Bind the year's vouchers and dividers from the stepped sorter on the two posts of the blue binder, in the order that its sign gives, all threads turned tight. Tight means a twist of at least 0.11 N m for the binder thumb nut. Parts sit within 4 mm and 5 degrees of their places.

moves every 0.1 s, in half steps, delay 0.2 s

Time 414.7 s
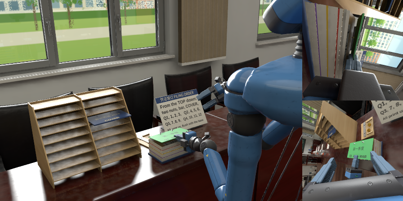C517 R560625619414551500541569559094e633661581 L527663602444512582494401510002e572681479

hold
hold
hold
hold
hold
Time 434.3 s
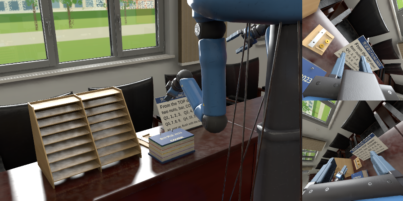C517 R617560683425551542565569532094e663596615 L522621649470561573543440567041e560615536

hold
hold
hold
hold
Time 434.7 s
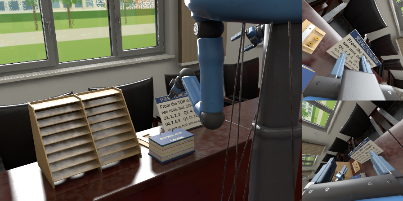C517 R622560686426551544566569530094e665596616 L526621655473561574546440566041e560615539

hold
hold
hold
hold
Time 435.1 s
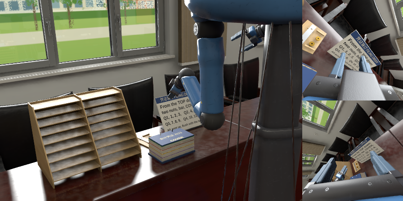C517 R622560685426551544566569530094e665596615 L526621654473561574546440566041e560615539

hold
hold
L490514498492504501500
L476534498484508501500
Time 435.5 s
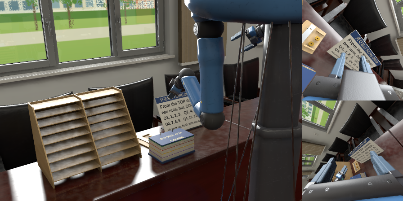C517 R621560685426551544566569530094e665596615 L526621654473561574546440566041e560615539

L460556495473512502500
L449570491465516502500
L441580488459520501500
L438584485458520499500
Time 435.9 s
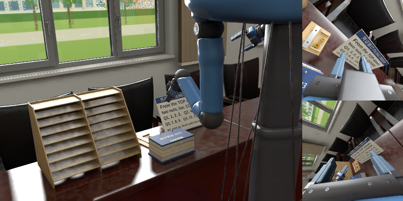C517 R622560685426551544566569530094e665596615 L517632653478574564553454571041e559616546

L436584485456520497500
L438582483456520495500
L438580483457520493500
L438580483457518493500
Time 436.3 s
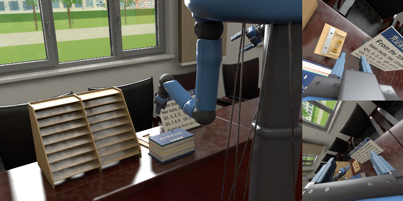C517 R622560685426551544566569530094e665596615 L503651650489591539564477573041e551615561

L440574482459516493500
L445566480461514491500
L460550485471510493500
L475532490480506497500
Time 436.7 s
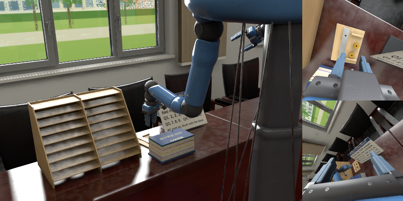C517 R621560685426551544566569530094e665596615 L491667647497599513572493569041e538611577

L489514494
L496502497
L500500498500500500500
hold
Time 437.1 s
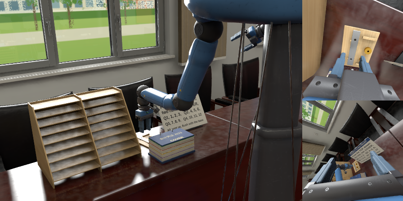C517 R621560685426551544566569530094e665596615 L486673645500600500574500567041e534608581

hold
hold
hold
hold
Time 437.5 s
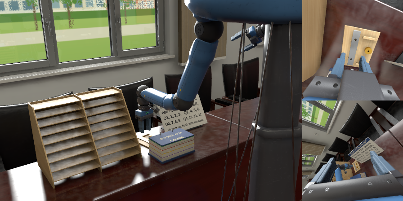C517 R622560685426551544566569530094e665596615 L486673645500600500575500567041e534608581

L502500502
hold
L500500500
hold
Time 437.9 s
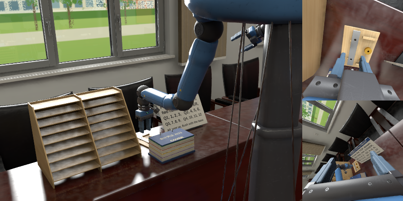C517 R622560685426551544566569530094e665596615 L486673645500600500574500567041e534608582

hold
L500514500
L500530500
L500540498500502500500
L500544500
L500538500
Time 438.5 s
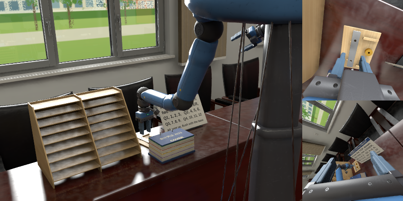C517 R622560685426551544566569530094e665596615 L486678645500600500575500567041e534608582

L500528500
L500524500
L500522500
L502512498
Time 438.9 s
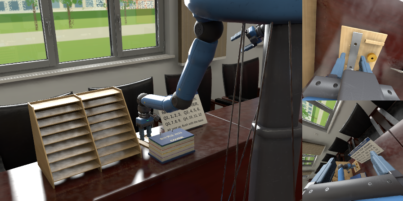C517 R621560685426551544566569530094e665596615 L486686645500600500575500566041e533607584

hold
L500500500
L500500500500500500460
hold
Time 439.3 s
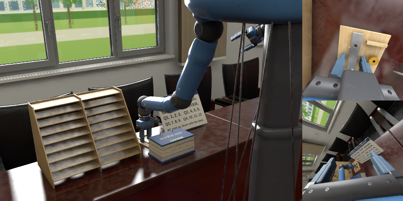C517 R622560685426551544566569530094e665596615 L487688645500600500575500566041e533607584

hold
hold
hold
hold
hold
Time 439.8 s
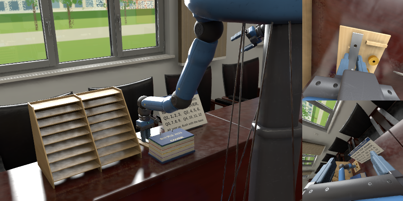C517 R621560685426551544566569530094e665596615 L487688645500600500575500566023e533607584

hold
L500484500
L500466500500498500500
L502456498500494500500
L505450495500484500500
L516448487500458500500
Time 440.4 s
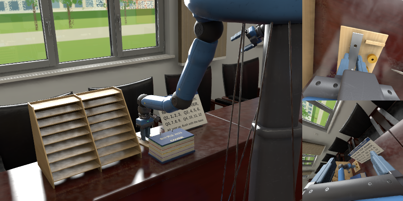C517 R621560685426551544566569530094e665596615 L487683645500600500574500567023e534608582

L530450477500432500500
L542452469500418498500
L549452462500412498500
L554454458500412500500
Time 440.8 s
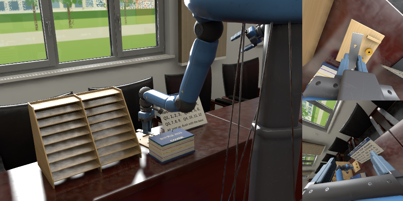C517 R621560685426551544566569530094e665596615 L491672641500600501543500590023e540611575

L558456455500412500500
L559462453500418498500
L552470456498428498500
L538478468498446500500
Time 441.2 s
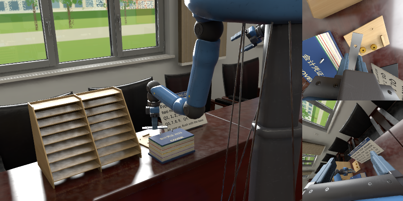C517 R621560685426551544566569530094e665596615 L504662632499600501478499597023e549615564

L526486480500466500500
L512494490500484500500
hold
hold
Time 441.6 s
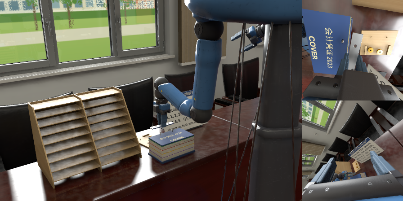C517 R622560685426551544566569530094e665596615 L511657625500600501445499584023e553616559

L508502487
L518504477502500500500
L521506473
L519508475
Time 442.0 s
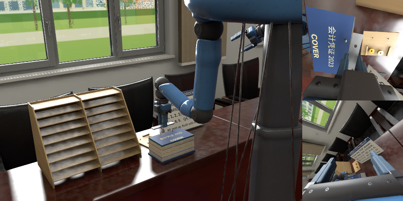C517 R621560685426551544566569530094e665596615 L513658623499600501444499583023e554616556

L511514486
L503518496
L500518500
L500518500
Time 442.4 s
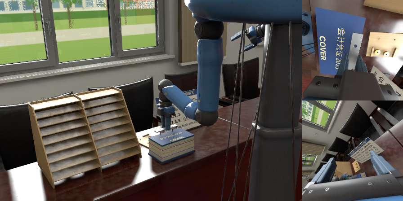C517 R622560685426551544566569530094e665596615 L516660619499600501444499583023e557616552

L500518500
L500516500
L500508498
hold
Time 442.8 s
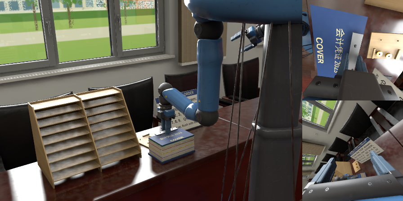C517 R621560685426551544566569530094e665596615 L515665620500600501444499583023e557616551

L500500500
hold
L500500500500500500513
hold
hold
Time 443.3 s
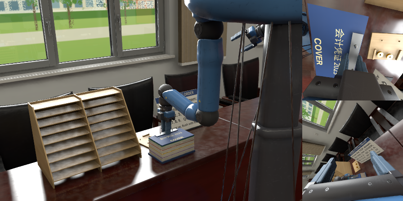C517 R622560685426551544566569530094e665596615 L516666619500600501444499583023e557616551

hold
hold
hold
L500484500
L500468502
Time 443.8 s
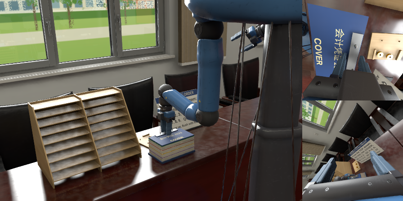C517 R622560685426551544566569530094e665596615 L515666619499600501444499583036e557616551

L495458507
L486458520498502500500
L474474544496504497500
L462496567496504497500
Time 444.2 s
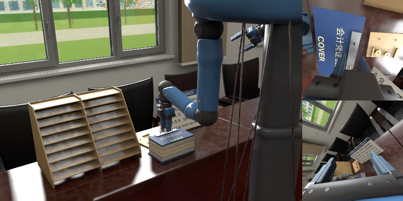C517 R622560685426551544566569530094e665596615 L515658621499600501445499583036e555616555

L454518577498504500500
L454534577500504500500
L457544574
L460548570502502500500
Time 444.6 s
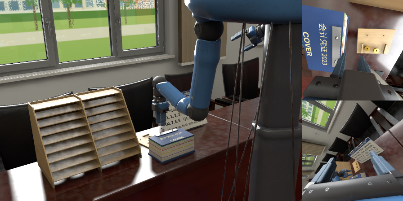C517 R621560685426551544566569530094e665596615 L506659636501600499447501585036e545613571

L465546563502504500500
L468542555
L477532543
L485522528502502502500
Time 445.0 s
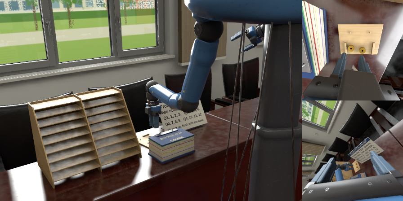C517 R622560685426551544566569530094e665596615 L497671652501600499449502586036e537608584

L492512513
L497502504502500500500
hold
hold
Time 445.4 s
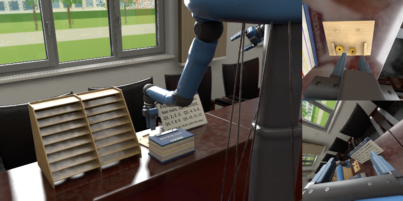C517 R621560685426551544566569530094e665596615 L495674656500600499450501587036e535606588

L500514498
L500528498
L500536498
L500538498502500502500
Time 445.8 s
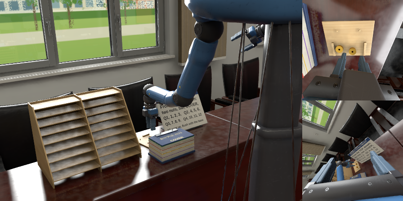C517 R622560685426551544566569530094e665596615 L495676656501600500450501587036e535606588

L500534498
L500528498
L500522500
L500518500
